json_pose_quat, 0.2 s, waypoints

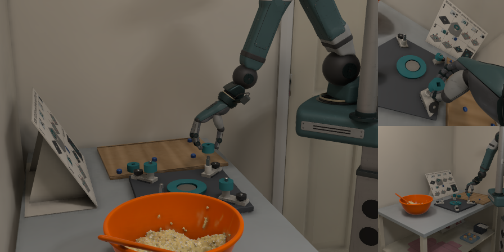R 366 315 118, -8 14 -99, 86 52 0, 33, tips 15 21 124, 24 70 125, 7 69 126. Base. Camera -313 1590 606, 48 -83 -28, -86 -50 0
{"arm": {"position": [0.366, 0.315, 0.118], "rotation": [0.068, -0.491, -0.868, -0.039], "gripper": 0.033, "thumb": [0.015, 0.021, 0.124], "index": [0.024, 0.070, 0.125], "middle": [0.007, 0.069, 0.126]}, "base": [0.000, 0.000, 0.000]}

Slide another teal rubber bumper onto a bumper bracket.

{"arm": {"position": [0.366, 0.315, 0.111], "gripper": 0.018, "thumb": [0.015, 0.028, 0.123], "index": [0.024, 0.066, 0.125], "middle": [0.006, 0.066, 0.125]}}
